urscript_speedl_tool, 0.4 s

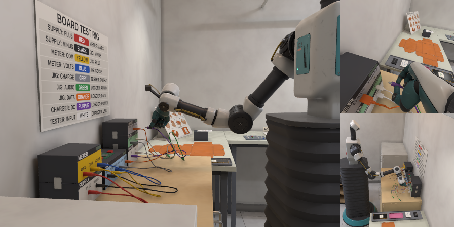R -95 183 1328, -49 87 1, 15 8 99, 0, tips 17 35 106, 19 55 108, 7 45 63, -10 43 56, -22 42 51. Base. Camera 1198, 0 8 100, 100 1 0

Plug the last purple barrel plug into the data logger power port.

speedl(in_tool([0.020, -0.002, 0.011, 0.07, -0.10, 0.06]), a=5)
rq_move(255)
set_thumb([-0.001, -0.009, 0.005])
set_index([-0.001, 0.009, 0.006])
set_middle([0.000, 0.000, 0.000])
set_ring([0.000, 0.000, 0.000])
set_little([0.000, 0.000, 0.000])
set_base([0.000, 0.000, 0.000])
